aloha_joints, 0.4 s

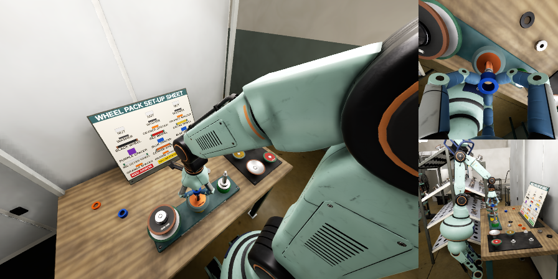R joints -10 -8 138 -1 42 100, 270 50 1023, 1 1 -100, 2 -100 -1, 30, tips 0 -23 132, 20 11 132, -20 11 132. Torso joints 281. Base. Head -36 44. Camera 38 161 1536, 58 -43 -69, -59 -80 0
[-0.176, -0.144, 2.408, -0.025, 0.735, 1.742, 0.21, 0.000, -0.023, 0.132, 0.020, 0.011, 0.132, -0.020, 0.011, 0.132, 0.281, 0.000, 0.000, 0.000, -0.636, 0.765]

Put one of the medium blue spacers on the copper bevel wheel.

[-0.168, -0.068, 2.442, -0.027, 0.626, 1.738, 0.11, 0.000, -0.021, 0.131, 0.015, 0.009, 0.130, -0.015, 0.009, 0.129, 0.281, 0.000, 0.000, 0.000, -0.636, 0.765]
